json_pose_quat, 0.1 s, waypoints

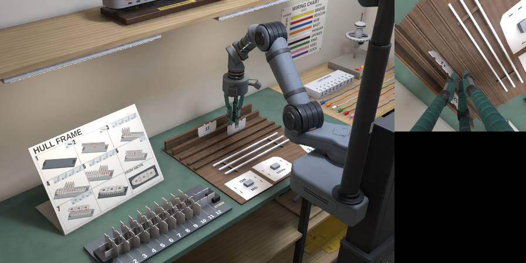R 595 -18 104, 0 0 -100, -100 -9 0, 18. Base. Camera -621 1228 1125, 64 -56 -53, -65 -76 1
{"arm": {"position": [0.595, -0.018, 0.104], "rotation": [0.000, -0.739, 0.674, -0.001], "gripper": 0.018}, "base": [0.000, 0.000, 0.000]}

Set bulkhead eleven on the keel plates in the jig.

{"arm": {"position": [0.615, -0.050, 0.101], "rotation": [0.001, -0.713, 0.701, -0.004], "gripper": 0.019}}
